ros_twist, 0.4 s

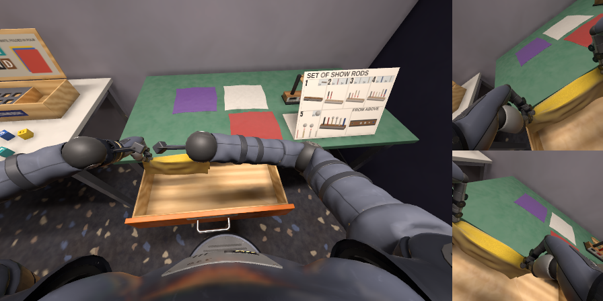R 439 77 913, 0 9 -100, 100 3 0, 0, tips 11 53 121, 21 45 124, 4 63 125, -12 50 121, -27 52 110. L 436 268 914, 1 -9 -100, -100 -3 -1, 0, tips 13 -44 123, 22 -50 126, 4 -57 123, -12 -49 122, -28 -51 109. Base. Head -3 54. Camera 123 -4 1381, 58 -3 -81, -5 -100 0

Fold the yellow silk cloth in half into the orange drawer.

right_twist: {linear: {x: -0.133, y: 0.005, z: -0.106}, angular: {x: 0.00, y: 0.00, z: 0.00}}
right_gripper: {position: 0.000}
right_thumb: {thumb_x: 0.000, thumb_y: 0.000, thumb_z: 0.000}
right_index: {index_x: 0.000, index_y: 0.000, index_z: 0.000}
right_middle: {middle_x: 0.000, middle_y: 0.000, middle_z: 0.000}
right_ring: {ring_x: 0.000, ring_y: 0.000, ring_z: 0.000}
right_little: {little_x: 0.000, little_y: 0.000, little_z: 0.000}
left_twist: {linear: {x: -0.134, y: 0.006, z: -0.104}, angular: {x: 0.00, y: 0.00, z: 0.00}}
left_gripper: {position: 0.000}
left_thumb: {thumb_x: 0.000, thumb_y: 0.000, thumb_z: 0.000}
left_index: {index_x: 0.000, index_y: 0.000, index_z: 0.000}
left_middle: {middle_x: 0.000, middle_y: 0.000, middle_z: 0.000}
left_ring: {ring_x: 0.000, ring_y: 0.000, ring_z: 0.000}
left_little: {little_x: 0.000, little_y: 0.000, little_z: 0.000}
cmd_vel: {linear: {x: 0.000, y: 0.000}, angular: {z: 0.000}}
head: {pan: 0.00, tilt: 0.00}
